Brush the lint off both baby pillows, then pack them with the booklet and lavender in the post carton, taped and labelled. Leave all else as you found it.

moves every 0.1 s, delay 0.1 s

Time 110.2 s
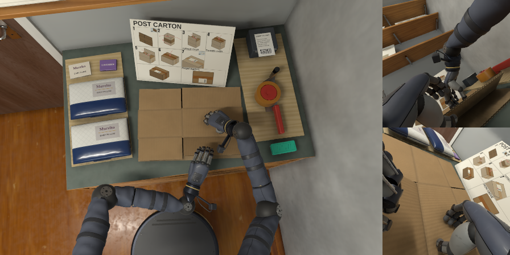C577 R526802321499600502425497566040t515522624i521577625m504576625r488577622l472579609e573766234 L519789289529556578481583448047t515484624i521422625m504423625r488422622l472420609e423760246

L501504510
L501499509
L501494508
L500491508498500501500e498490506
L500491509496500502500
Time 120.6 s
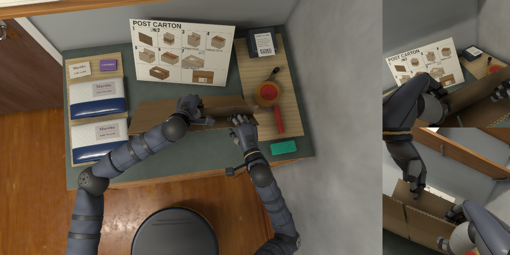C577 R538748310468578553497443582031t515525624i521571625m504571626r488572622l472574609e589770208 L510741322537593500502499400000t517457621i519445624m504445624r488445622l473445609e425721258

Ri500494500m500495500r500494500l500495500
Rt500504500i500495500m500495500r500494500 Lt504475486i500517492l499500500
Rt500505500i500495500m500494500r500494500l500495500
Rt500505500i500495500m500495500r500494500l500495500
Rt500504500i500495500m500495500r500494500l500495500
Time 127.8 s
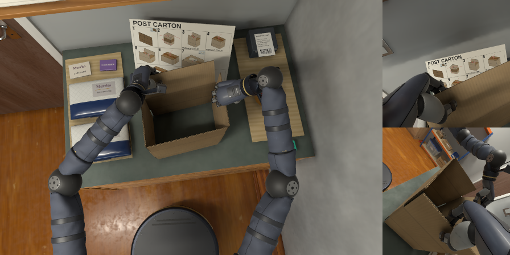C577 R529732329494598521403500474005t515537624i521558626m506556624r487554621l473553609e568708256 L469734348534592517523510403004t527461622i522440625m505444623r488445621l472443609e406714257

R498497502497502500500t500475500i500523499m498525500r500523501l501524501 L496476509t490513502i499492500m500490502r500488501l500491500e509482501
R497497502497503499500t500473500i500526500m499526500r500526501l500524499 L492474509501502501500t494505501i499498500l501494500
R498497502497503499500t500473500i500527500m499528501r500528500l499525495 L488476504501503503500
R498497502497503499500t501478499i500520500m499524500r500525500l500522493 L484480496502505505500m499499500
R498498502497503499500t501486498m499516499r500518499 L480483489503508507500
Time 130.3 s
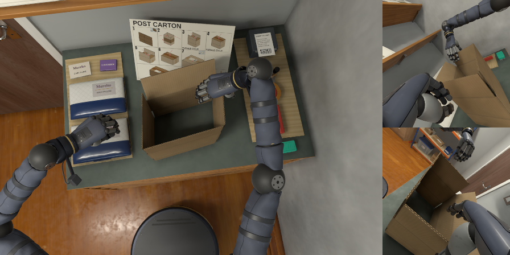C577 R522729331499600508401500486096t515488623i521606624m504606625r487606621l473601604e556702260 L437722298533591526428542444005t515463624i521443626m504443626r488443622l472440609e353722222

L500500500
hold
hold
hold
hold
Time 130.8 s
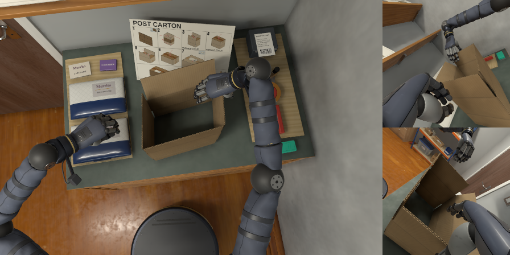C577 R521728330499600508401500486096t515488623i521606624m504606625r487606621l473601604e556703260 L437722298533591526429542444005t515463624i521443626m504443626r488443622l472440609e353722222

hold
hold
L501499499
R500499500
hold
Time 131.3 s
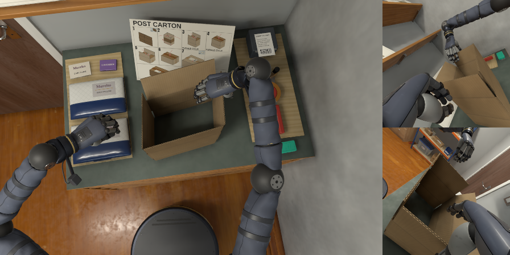C577 R521729331499600508401500486096t515488623i521606624m504606625r487606621l473602604e556703260 L437722298533591525429542444005t515463624i521443626m504443626r488443622l472440609e353722222

hold
hold
hold
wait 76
R495501505503500500500 L512506497501499500500
R491502511506500500500 L524512494501497500500
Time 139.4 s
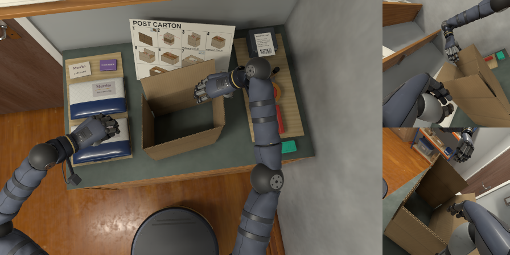C577 R521728331499600508401500486096t515488623i521606624m504606625r487606621l472603603e555702260 L438722298533591526429542444005t515463624i521443626m504443626r488443622l472440609e353722222

R489503514508500500500 L529514493500496500500
R489502513508500500500 L529514495500496500500
R486501505504499500500 L535514502
R482500498499499500500 L539514509500499500500
R481500496497499500500 L533510510499499501500e522500524
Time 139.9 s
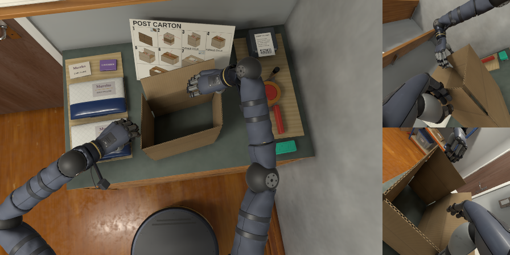C577 R514729336499598518401501486096t515488623i521606624m504606625r487606621l472603603e552703261 L455729297531591528432542440004t515463624i521444626m504443626r488443622l472440609e358724228

R482500496497499500500 L524507507498500502500
R483501495498498500500t500502501 L521507506497500503500i500496501
R483502494498498500500 L521510506497500504500i501494501
R484504495497499500500t501506502 L521515506497500505500i501492502
R485506496497499500500t502509503 L519520506496500505500i501491503
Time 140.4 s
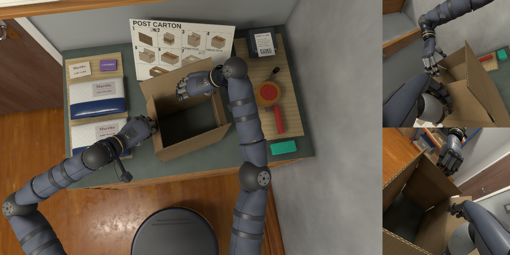C577 R505730333499599514401501483096t514482621i521606624m504606625r487606621l472603603e547703262 L468734300527593524430536438002t515463624i521448623m504443625r488443622l472440609e369723239

R487506497498499500500t502510503 L516523505496500504500i501490503
R487506497498499500500t502511504 L511525504496500504500i501489504
R487508497498499500500t502511503 L507526503496500505500i501489504
R487511498498498500500t502511503 L505524502496500504500i501489504
R487514499497498500500 L503522502496500504500i501489503
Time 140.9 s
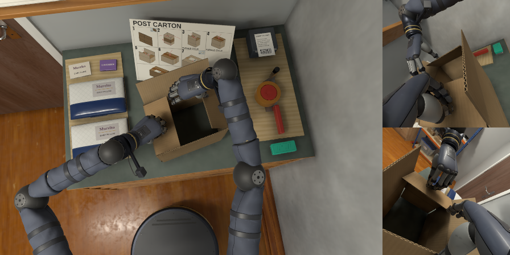C577 R498733331499600510402501482096t517486622i521606624m504606625r487606621l472603603e543705263 L474742302520596519428527436003t515463624i521446624m504443625r488443622l472440609e376725245

R487518499t499509502 L502520501i501489503
R488521498498499501500 L501515501t501505502i500494501
R489522498 Lt502507503i500504499
R492524500t499505501e506511500 Lt503509503i499508498
R496523501t499503500 L500508502t504515503i499503498m500495500r500495500l500496500
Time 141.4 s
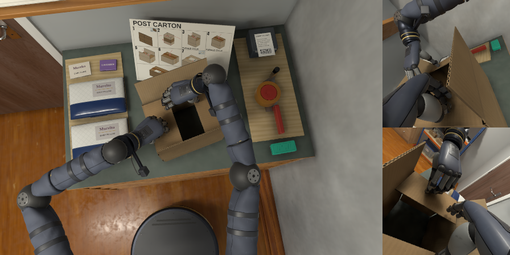C577 R492743329499600507402501479096t516490623i521606624m504606625r487606621l472603603e541710264 L474745302518597517428524435002t513457622i522437627m504443625r488443622l472440609e378725246

R499515502t499502500 L498490501t504526503i500491499m500488500r500492499l500489500
R500508502t499501500 L496468499t504529502m500488500r500492499l500489500e500480502
R500504500500500500500t499501500 L495455497499498500500t501514500i500492500r500491500l500492500e501473503
R500503499 L495457495499494499500t499499499e501475502
Rm500500501 L499468494498488498500t498493500
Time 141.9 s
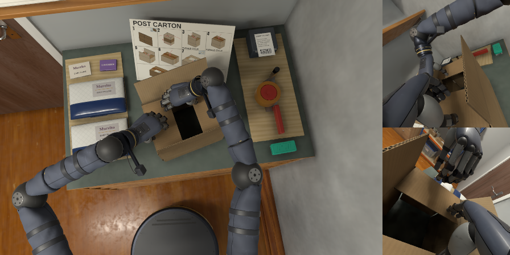C577 R491747329499600507402500480096t515490623i521606624m504606625r487606621l472603603e543713264 L473732301517597515429523433038t517484625i521431625m504431625r488432621l472429609e378718247

Rt500502501 L502478494497483497500t498494500
R500503501t500502501 L504486492497479496500
L505490490496476495500
Rt500502500 L506492490496475495500
Rt500501500 L506493490496475496500
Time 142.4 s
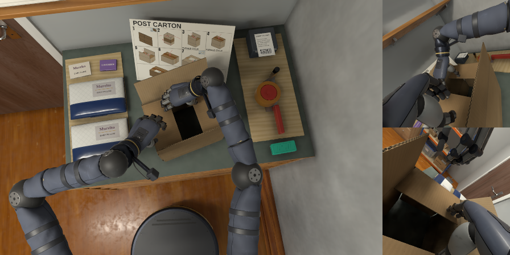C577 R491747329498600507402500480096t515491623i521606624m504606625r487606621l472603603e543713263 L474722296518597516460522411031t515477625i521430625m504430625r488430622l472428609e381710248

L507493490496475496500
Rt500502500m500501500 L507492490496475495500e522481507
R501503501 L507492490496475495500
L506493490496476496500
Rt500501500 L506496491496477496500e524484505
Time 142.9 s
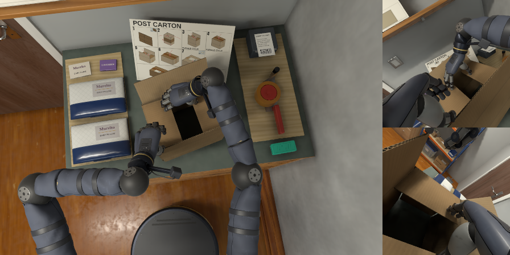C577 R491747329498600507402500480096t515491623i521606624m504606625r487606621l472603603e543713264 L478718291519597518507517402031t515477625i521430625m504430625r488430622l472428609e392701252

L505500492496480496500t500497500i500503500m500503500r500503500l500503500e519479501
L504508494497485497500t500494499m500502500e511482499
L502517497498491498500t500497500m500502500e505488498
L500525500499496500500t500494499i500503500m500502500e499490497
L499528501t500497500i500504500m500504500r500504500l501505500e497496498
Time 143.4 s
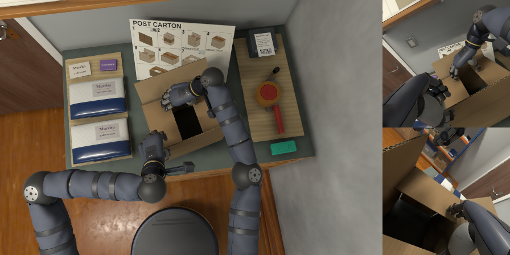C577 R491747329498600507402500480096t515491623i521606624m504606625r487606621l472603603e543713264 L480722287519596519536511407024t515473624i521433625m504433625r488433622l472431609e400693253

L500518500500500500500t500496500i500505500m500505500r500505500l501506500e498502500
L500507500i500505500m500505500r500505500e499502500
Lt500497500i500505500m500505500r500505500l500505500
Lt500496500i500505500m500505500r500505500l500505500
Li500506500m500505500r500505500l500505500
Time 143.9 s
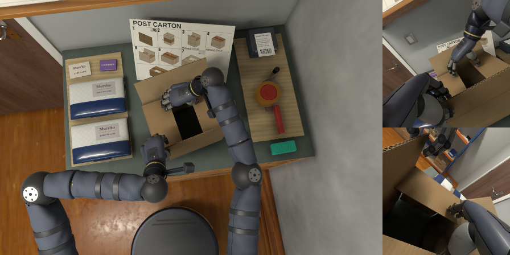C577 R491747329498600507402500480096t515491623i521606624m504606625r487606621l472603603e543713264 L480728287519596519536511407012t515468624i521440626m504440626r488439622l473438609e399692252

Rm499501500 Lt500496500i500506500m500506500r500505500l500505500
Lt500501500i500506500m500506500r500505500l500505500
Li500505500m500506500r500505500l500505500
Rt501501501 Lt500493498i500504498m500501499r500506500l500505500
Lt502479493i499510495m500504497r500503500l500502500
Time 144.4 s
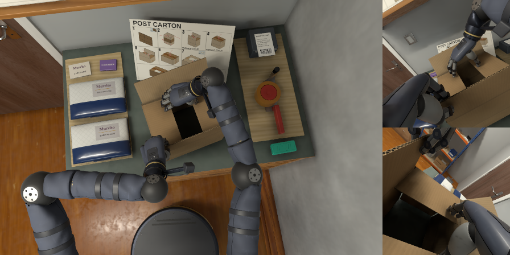C577 R491747329498600507402500480096t515491623i521606624m504606625r487606621l472603603e543713264 L480728287519596519536511407003t515466624i521448626m504448626r488447622l472446609e399692252

L500502501t503469487i499515493m500506496r500505500l500504500
Rt501501500m500501501 L499503502499500500500t504469486i499517492m501507496r501505497
L497503507497500498500t503471486r501507497
Rt501502500 L496503513494500497500
Rt501501500m501501500 L494504515492500497500i499518491m500507496r501506497
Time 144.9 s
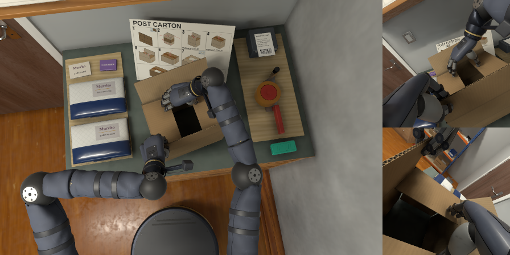C577 R491747329498600507402500480096t515491623i521606624m503606626r487606621l472603603e543713264 L480729289521597516536508407000t516461624i519448625m505449624r487449622l472451609e399693252

Rt502501500 L493505516492499497500
L493506517492499497500
L494508516492500497500
R501503501m502499499 L494509516492500498500
L494511516492499498500
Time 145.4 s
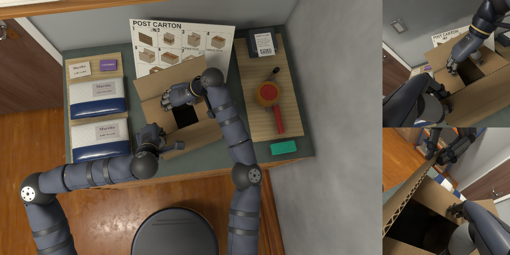C577 R491747329498600507402500480096t515492623i521606624m503608626r487606621l472603603e543713264 L477730295526596501535492407000t516462624i522449625m504449624r488450622l472451609e396697252

Rt503500501m502498500 L495513516492499497500
L495514515492500497500
L495515514491500498500
Rm500498500 L496515513492500498500
Rt502501500 L498512509
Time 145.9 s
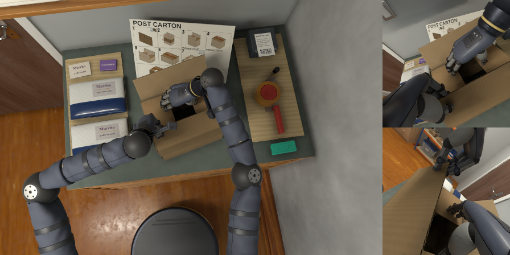C577 R491747329498600507402500480096t516491623i521606624m505607625r487606621l472603603e543713264 L474733301532594487534476409000t517461623i523448625m504449624r488450622l472451609e395701253

Rm500497501 L499509505499499500500
L500508503500499501500
hold
Rm500497501
hold
hold
Rt501501500m500496501 Lt500472487i497519491
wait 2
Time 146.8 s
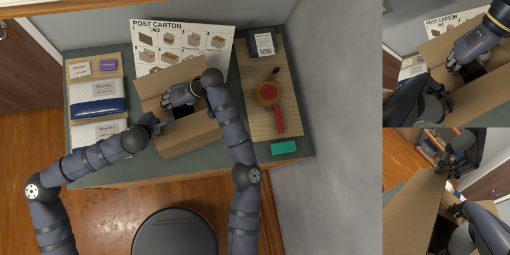C577 R491747329498600507402500479096t516491623i521606624m504607625r487606621l472603603e543713264 L474734302534593484534472410000t517461623i522448625m504449624r488450622l472451609e395702253

R502480501502503500500
R502457500504506501500
R503446502502510504500t500499500m500499500
R503448505499515507500t498497500m500502499
R504456512497521510500t498497500e510481496 L499507502
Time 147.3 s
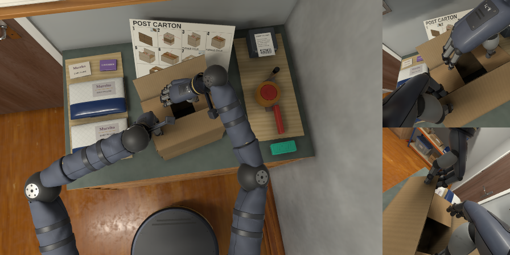C577 R492732329496599511401498488096t517492623i521606624m504604626r487606621l472603603e547707263 L474734302533593484534472410000t516461623i519448625m504449624r488450622l472451609e395702253

R502466518496524511500t499497500
R495486526498524511500m500501500
R487506532501522510500
R481522537503521509500
R479529538505520508500
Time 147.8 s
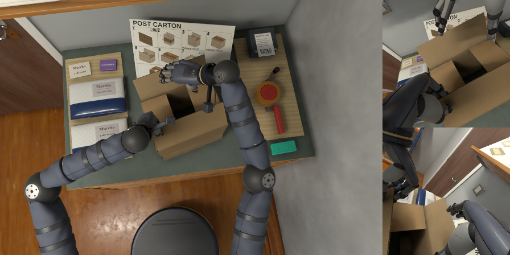C577 R489718339482598512407479529096t515488623i521606624m504606625r487606621l472603603e549703262 L474734302533593484534473410000t516461623i519448625m504449624r488450622l472451609e395702253

R483532530504515506500
R489530519502510505500 Lt501472487m500506497r501506497
R497526504498502502500
R503521491495496499500 L500507502
R507512483495495499500e518505496
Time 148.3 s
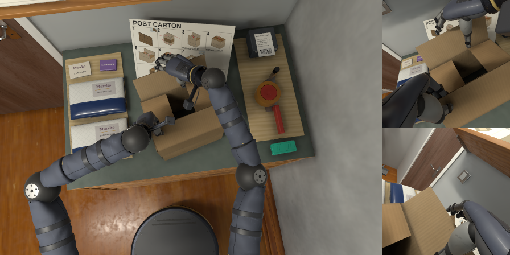C577 R482732351476595519418469549096t515488623i521606624m504606625r487606621l472603603e546713263 L474734302533593484534472410000t516461623i519448625m503449624r488450622l472451609e395702253

R509506477496496499500e530503494 L499506502t500479491i500515493m501504498r501504498e499498499
R511500472i503491504 L499502503503502501500t500492497i500505498m500501499r500501499
R511498471498498497500i503487506 L499498503506505501500t501500500i501499500m500499500r500499500l500499500
R510500471498497495500i504485506 L498499503509506501500t501501500i501498500m500497500r500497500l500498500
R510504471497495494500i504484506 L497502504511505501500t501499499i501499500m500498500r500498500
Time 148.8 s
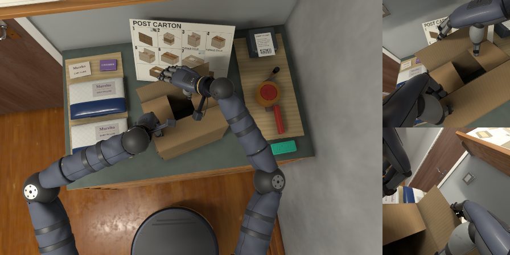C577 R488731339474596515417470547096t515488623i518614620m504606625r487606621l472603603e562714259 L475733302533593486530475408001t515464624i518447625m503449624r488451621l472451609e394702253

R513510473495494492500i504487505 L499504503512505501500t500498499i500497500m500497500r500497500l500497500
R515514478494493490500 L500505503511505501500t498499498i500494500m499494500r500494500l500495500
R516514485494491487500 L500505504510505501500t497506500i500488501m500488501r500487500l500486500
R516514491494489485500i501495501 L499505504510506501500t497503500i501493501m500493501r500492500l500489500
R517515496494488485500i500494502 L498507505510506500500t496508500i502491500m501490501r500491500l499488500
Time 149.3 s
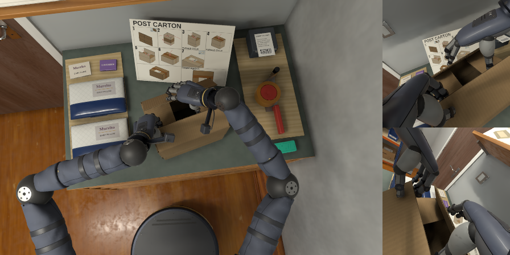C577 R495733326487599506409485539096t515488623i523604625m504606625r487606621l472603603e569713256 L475734303531595502521495402015t517471624i519441625m503441624r488443621l472443609e390703251

R520519500495488485500i500494502 L498509506509506500500t496503500i502496500m501495501r500494500l500492500
R523523504496487485500i499493502 L498511507507506500500t494506499i501493500m501492500r500491500l500491500
R523524507496487487500t501498499 L499512508507506500500m500496500
R516517506497492491500t501498499e489496503 L499513508506507500500t493505499i500494500m500494500r500493500l500493500
Rt501497499 L499513507506507500500t493504499i500495500m500495500r500495500l500495500
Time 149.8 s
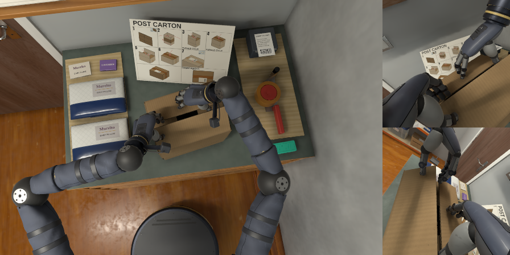C577 R505741325510600499402510517096t514489623i522604625m504608625r487606621l472603603e562710259 L474735305533594513510510401038t518483624i521430626m504430625r488430621l472428609e385707250

Rt503496499i499498501m499496501 L500514506505507500500t492504499i500494500m500494500r500494500l500494500
Rt503496499i499500500m499495501 L500515506504507501500t491505500i500495500m500495500r500495500l500495500e493507497
Rt504496499i499502499m499496501 L499516507501505501500t491506500i500495500m500495500r500495500l500495500
Rt505496499i499503499m499496502 L499517507498503501500t490506500i500495500m500495500r500495500l500495500
Rt506496499i499504499m498497502 L499518507497502501500t489507500i500495500m500495500r500495500l500495500
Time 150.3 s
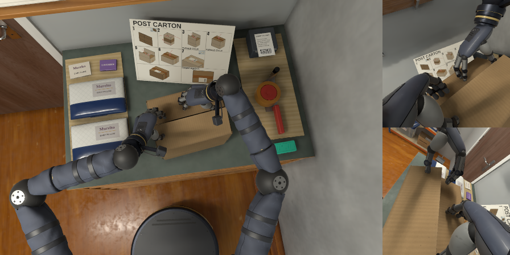C577 R507743325513599498402513514096t512489623i521600626m505607625r487606621l472603603e561709259 L475738308536592514498516401052t518489623i521422626m504422625r487421621l472419610e382709248

R500504502t507496499i500504499 L499517506496502501500t489507500i500496500m500496500r500496500l500496500
Ri500503499 L499518505496502501500t489508499i500495500m500496500r500495500l501496500
Rt503499500 L500515505496502501500t492508499i500495500m500496500r500495500l501496499
Rt498502501m498499501 L500513506t493512499i500492500m500492500r500492500l501495499
Rm498499500 L500511507t495510499l500495498
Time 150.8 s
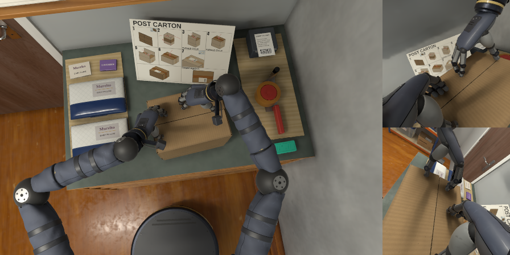C577 R507743325513599498402513514096t518485622i521604625m504605626r487606621l472603603e561709259 L475743310536593505494508400065t512495624i521414626m504415625r487414621l472411609e383712249

Rt498502501 L499510505t496509499r500494500
R500503501500500499500t499501500 Lt497506499r500496500
Rm499500500 Lt501499501r500498500
R500503502 Lt502492501i500502500m500501500
R501503502 Lt502485501i500505500m500503500r499500500
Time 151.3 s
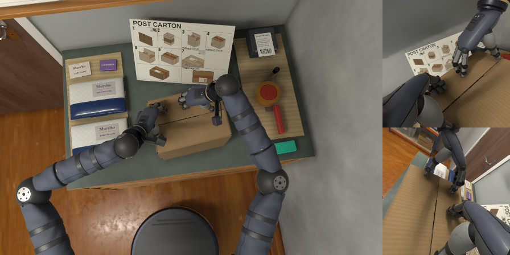C577 R507743325513599498402513514096t515487623i521604625m503605625r487606621l472603603e561709259 L475744312535593505494507400079t513502624i521409626m504409625r488407621l473408608e384712250

L501509501t502479500i500508500m500505499
Rm500501500 Lt502482500
Lt501486500i500502500m500501500
Rm501500500 Lt499496500i500498500m500498501
Rm502500500 Lt499501500i500496500m500497501
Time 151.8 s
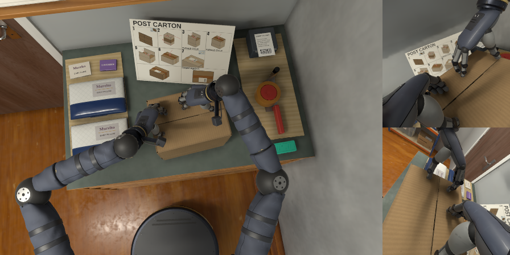C577 R507743325513599498402513515096t515488623i521604625m502606625r487606621l472603603e561709259 L475744311535594505494507400060t516489625i521416626m504413625r487405621l473408608e384712250

Lt499503500i500496500
Lt499504500i500496500m500498500
Rm502500500 Lt499504500
Lt498504500m500499500
Lt498504500i500499500m500499500
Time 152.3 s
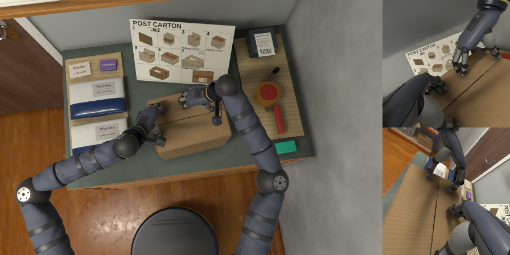C577 R508743325513599498402514515096t515488623i521604625m504606625r487606621l472603603e561709259 L475744312535594505494508400066t517492625i521411626m504410625r487408621l473408608e384712250

Rm501500501 Lt498504500
Li500499500
Lt498504500
hold
R499503502 L500508500
hold
hold
Rm499501500
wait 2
Rm499501500
Lt498505500
hold
R500503501m498502500 L501508501
hold
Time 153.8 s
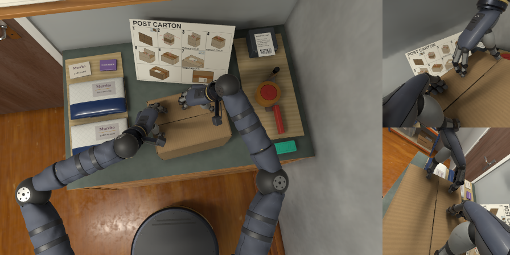C577 R507743325513599498402513515096t515488623i521604625m505606625r487606621l472603603e561709259 L475744312535593505494508400069t517493625i521409626m504409625r488408621l473407608e384712250

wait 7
Rm499503499
hold
hold
hold
hold
Rm500501500
hold
hold
Rm500501501
hold
hold
R502485502500503499500t500509502i500495501m500495501r500494500l500496502
R506470502500507500500t500516502i500488501m500488500r500487500l500490505
R517473501501517502500r500487500l500490505
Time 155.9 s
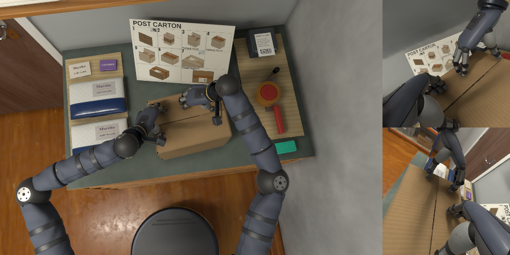C577 R508741326514599498402514516096t515489623i521602625m504606626r487605621l473602604e561708259 L475744312535593505494508400070t517494625i521409626m504409625r488408621l473407608e384712250

R530489501502527502500m500490499r500488500l500489503 Lr500499501
R538497502503533503500i501494499m500489500r500487500l500489502
R539499502503535504500t499501498i500491499m500488500r500487500l500488501e543499474
R537500501503535504500t499507499i500490500m500488500r500489500l500495500
R537500500503536504500t500509500i500489500m500489500r500495500l500496500
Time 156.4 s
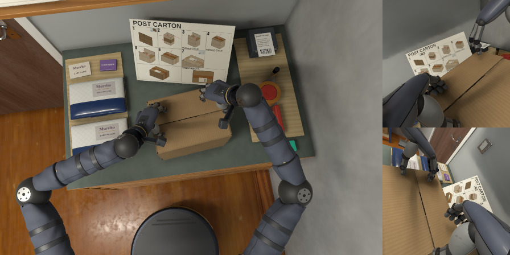C577 R523733326507600497422508562067t515504625i521587626m504587625r487583621l473583609e579706250 L475744312535594506494508401070t517494625i521409626m504409625r488408621l473407608e384712250

R537500501503536504500t500510500i500495500m500495500r500497500
R535500501503533503500t500504500i500496500m500496500
R522500501502520502500t500503500i500498500m500499500
R507501501500507501500
Rt501507499i500495499m500498499
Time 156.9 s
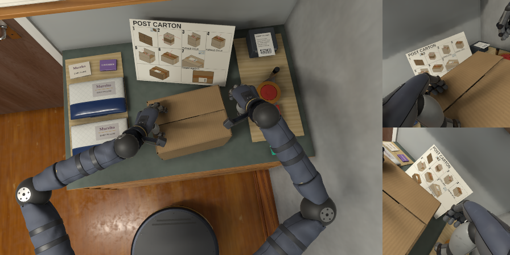C577 R541733326500600501468499595047t515515625i521577626m504577625r487577621l473579609e592706239 L475744312535594506494508401070t517494625i521409626m504409625r488408621l473407608e384712250

Rt500502500i500499500m500499500
Rt500501500i500501500m499500500
Rm500501500 Lt498503499
R500502502
R501502503
hold
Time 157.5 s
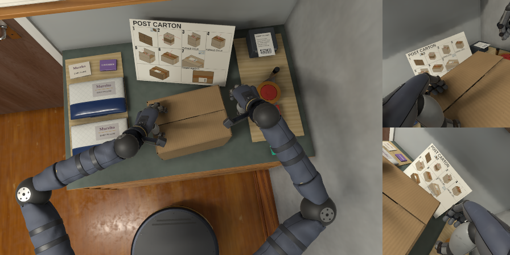C577 R541733326500600500469500595044t515518625i521576625m504576625r487577621l473579609e592706239 L475744312535593506494509401070t517494625i521409626m504409625r488408621l473407608e384712250

hold
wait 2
Re499503502
Re498513504
Re497521505
Re495524507
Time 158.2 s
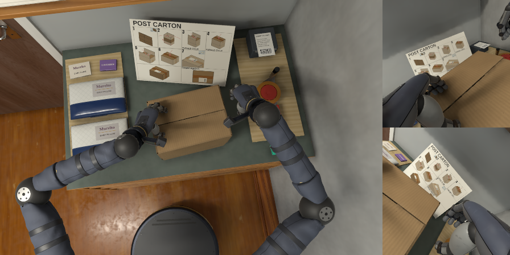C577 R541733326500600500469500595044t515518625i521576625m504576625r487577621l473579609e591709240 L475744312535593506494509401070t517495624i521409626m504409625r488408621l473407608e384712250

Re492524508 Le500502500
Re491523508 Le500502500
Re489524508
Re488522508
R499502501500500499500e486521509
